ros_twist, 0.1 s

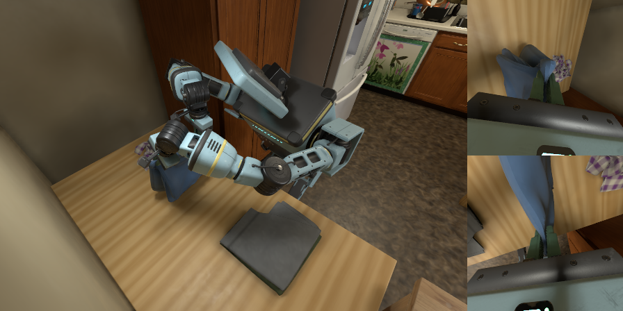R 426 -135 1067, 0 -13 -99, 4 -99 13, 8. L 611 -126 1072, 13 -58 -80, -5 -81 58, 7. Base. Camera 786 492 1644, -47 -55 -69, -75 66 -2

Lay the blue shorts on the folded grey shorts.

right_twist: {linear: {x: 0.000, y: 0.000, z: 0.000}, angular: {x: 0.00, y: 0.00, z: 0.00}}
right_gripper: {position: 0.007}
left_twist: {linear: {x: 0.000, y: 0.000, z: 0.000}, angular: {x: 0.00, y: 0.00, z: 0.00}}
left_gripper: {position: 0.006}
cmd_vel: {linear: {x: -0.036, y: 0.113}, angular: {z: 0.05}}
